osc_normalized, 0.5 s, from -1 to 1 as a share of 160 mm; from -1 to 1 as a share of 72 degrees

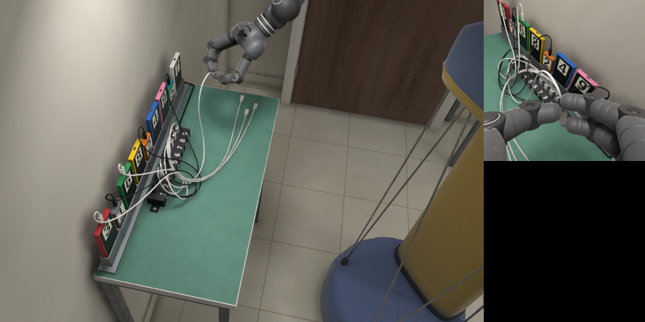R 539 -569 1031, 77 -3 -64, 12 -97 19, 1, tips 0 -15 160, 15 4 160, -15 12 160. Base. Camera 896 324 1889, -28 -54 -79, -91 41 4

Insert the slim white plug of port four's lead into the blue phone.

[0.395, 0.058, 0.021, 0.038, -0.148, -0.153, 1.00, 0.000, 0.000, 0.000, 0.000, 0.000, 0.000, 0.000, 0.000, 0.000, 0.000, 0.000, 0.000]
